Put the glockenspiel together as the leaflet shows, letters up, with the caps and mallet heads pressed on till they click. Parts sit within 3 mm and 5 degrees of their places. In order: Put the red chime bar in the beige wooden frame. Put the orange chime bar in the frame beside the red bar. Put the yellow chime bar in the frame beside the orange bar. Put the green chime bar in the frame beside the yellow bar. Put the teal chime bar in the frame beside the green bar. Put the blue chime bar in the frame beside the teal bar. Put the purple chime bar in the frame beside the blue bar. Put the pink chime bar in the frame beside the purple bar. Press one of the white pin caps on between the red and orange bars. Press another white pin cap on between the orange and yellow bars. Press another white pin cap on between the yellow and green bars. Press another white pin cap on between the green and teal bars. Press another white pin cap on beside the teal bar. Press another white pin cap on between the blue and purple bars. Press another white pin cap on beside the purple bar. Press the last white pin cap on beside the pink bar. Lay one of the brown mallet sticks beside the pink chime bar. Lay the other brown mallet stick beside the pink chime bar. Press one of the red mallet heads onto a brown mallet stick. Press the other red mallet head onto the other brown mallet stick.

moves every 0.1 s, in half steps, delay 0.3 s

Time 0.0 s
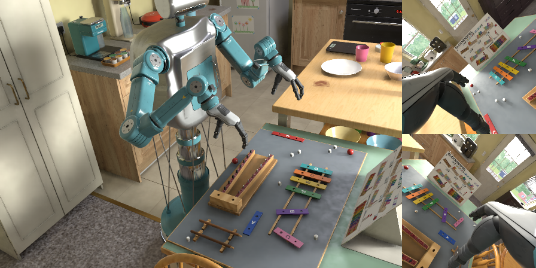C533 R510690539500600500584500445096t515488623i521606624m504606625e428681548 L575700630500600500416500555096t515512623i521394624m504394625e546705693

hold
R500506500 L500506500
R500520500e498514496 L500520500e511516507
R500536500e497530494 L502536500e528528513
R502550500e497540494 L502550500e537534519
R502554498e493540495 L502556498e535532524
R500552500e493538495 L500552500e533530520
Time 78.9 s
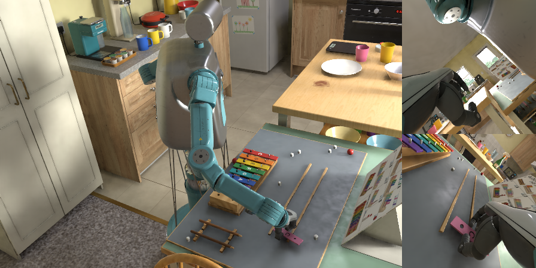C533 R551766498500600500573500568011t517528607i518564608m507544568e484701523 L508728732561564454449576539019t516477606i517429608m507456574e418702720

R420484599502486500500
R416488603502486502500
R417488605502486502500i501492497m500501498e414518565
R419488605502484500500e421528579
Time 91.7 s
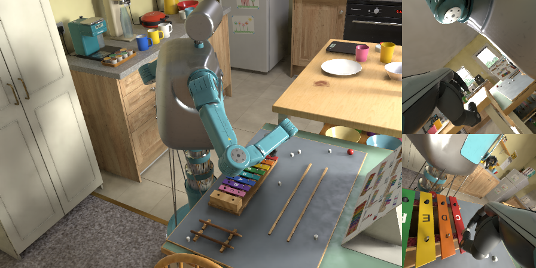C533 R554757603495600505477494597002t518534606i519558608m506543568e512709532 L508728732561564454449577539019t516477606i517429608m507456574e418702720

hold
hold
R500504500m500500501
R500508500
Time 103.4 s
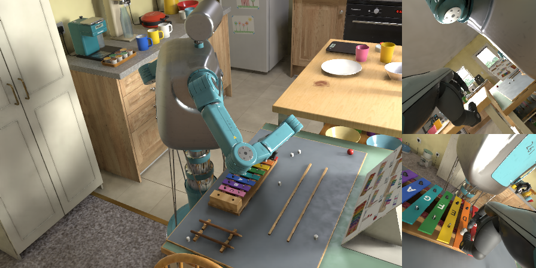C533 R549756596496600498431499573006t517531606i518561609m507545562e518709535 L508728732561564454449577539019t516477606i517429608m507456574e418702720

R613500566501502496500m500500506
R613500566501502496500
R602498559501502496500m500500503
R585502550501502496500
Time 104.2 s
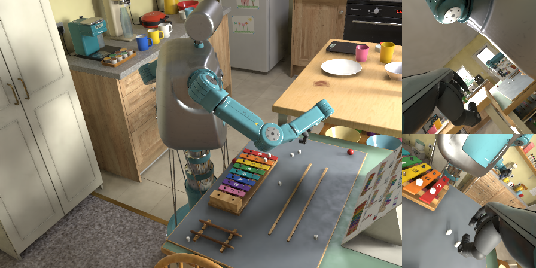C533 R587754619498600500433499574013t517527606i517567608m507544574e546710565 L508728732561564454449576539019t516477606i517429608m507456574e418702720

R500510500
hold
hold
hold
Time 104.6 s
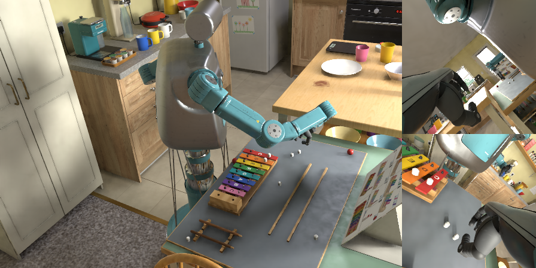C533 R590758620499600500434500575013t517527606i517567608m507544574e549709570 L508728732561564454449576539019t516477606i517429608m507456574e418702720

R500512498
R500524498
R500536498
R500544500
R500542500
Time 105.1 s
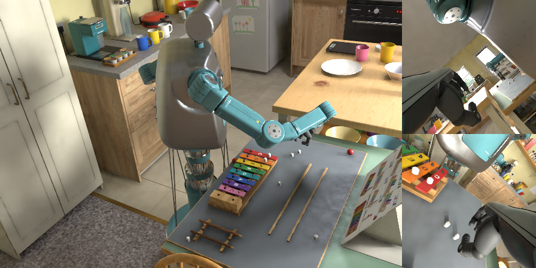C533 R590759620500600500434500575013t517527606i517567608m507544574e548710570 L508728732561564454449577539019t516477606i517429608m507456574e418702720

R500534500
R500522500
R500512500
hold
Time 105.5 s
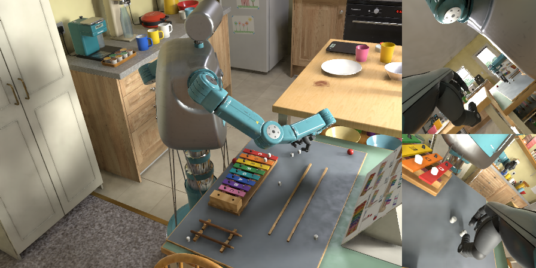C533 R590767620499600500434500575013t517527606i517567608m507544574e548712572 L508728732561564454449577539019t516477606i517429608m507456574e418702720

hold
hold
Rt501505501i501495500
hold
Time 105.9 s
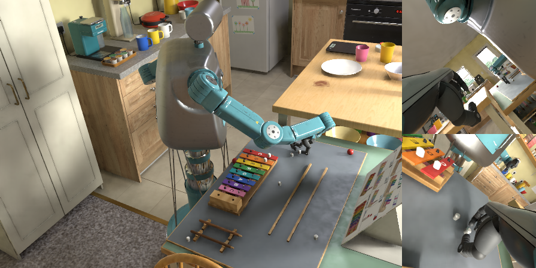C533 R590770620500600500434500575013t517527606i517567608m507544574e547712573 L508728732561564454449577539019t516477606i517429608m507456574e418702720

Rt500504500i501495500
Ri501495500
Rt499501500i500495500
Rt500502500i500495500
Ri500499500
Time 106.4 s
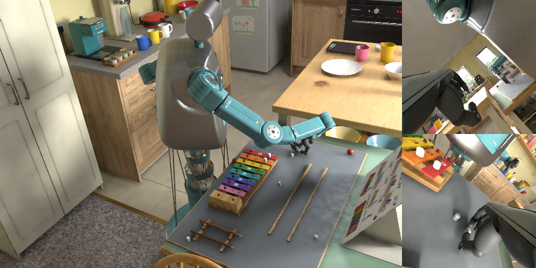C533 R590770620500600500434500575006t518532607i518562608m507544574e547712573 L508728732561564454449577539019t516477606i517429608m507456574e418702720

Rt501501498i501497498
R500500500t500504497i501495496m500500497
Rt500506496i501492495
R500494500t500506497i501493496m500500497
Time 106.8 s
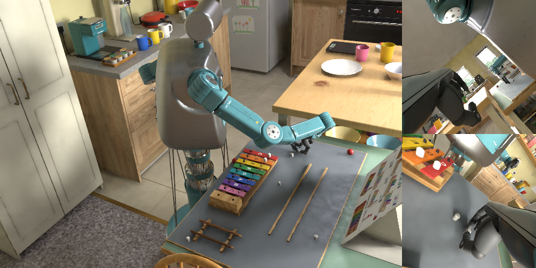C533 R590770620500600500434500575003t518533607i518558609m507544574e547712573 L508728732561564454449577539019t516477606i517429608m507456574e418702720

R498482498t500507497i501492496m500500497
R487464492m500500497
R471448481m500500497e483494448
R449446466500498500500i502491496m500500497
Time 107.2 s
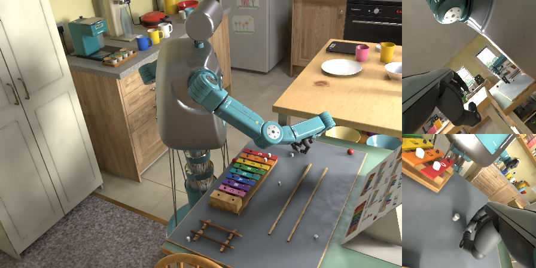C533 R590769620500600500434500575002t518534606i518558608m507544570e547712573 L508728732561564454449577539019t516477606i517429608m507456574e418702720

R425458449
R407468437m500500497
R396470431500498502500
R392470427
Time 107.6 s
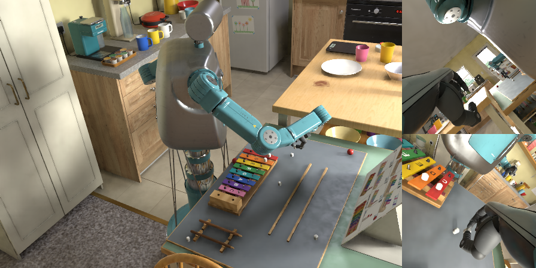C533 R582759614501600500433501574002t518534606i519558608m507544566e544712563 L508728732561564454449577539019t516477606i517429608m507456574e418702720

R392472427500498502500m500501498
R401474434500498502500
R416478444
R438486458500498502500
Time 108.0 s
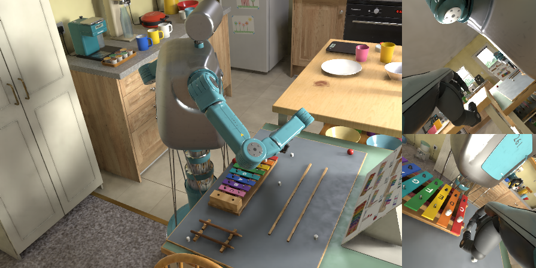C533 R560752599501600500433501574002t518534606i519557609m507544564e528711542 L508728732561564454449577539019t516477606i517429608m507456574e418702720

R462498475
R482508486
R493514495
R500512498500500502500
